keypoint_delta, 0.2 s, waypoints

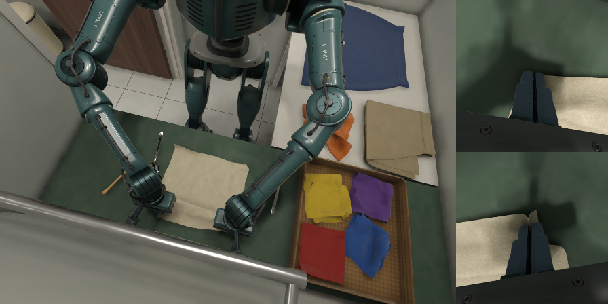R -187 711 65, -5 97 -23, -97 0 22, 2. L 41 715 3, -6 98 -21, -97 0 26, 2. Base. Camera 1530, 4 93 36, 100 -5 0

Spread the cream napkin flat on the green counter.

R498510491504500499496500501 L496510490507501500498500503 B500500500
